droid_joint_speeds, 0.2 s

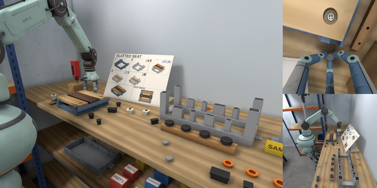R joints -20 52 83 -3 41 -52, 534 206 17, 0 0 -100, 26 97 0, 18, tips 0 -16 147, 15 8 147, -15 8 147. Torso joints 307. Base. Camera -114 -726 354, 74 60 -30, 62 -78 -2

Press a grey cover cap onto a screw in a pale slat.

[0.00, 0.00, 0.00, 0.00, 0.00, 0.00, 0.99, 0.000, 0.030, -0.011, -0.035, -0.020, -0.018, 0.036, -0.020, -0.018, 0.000, 0.000, 0.000, 0.00]
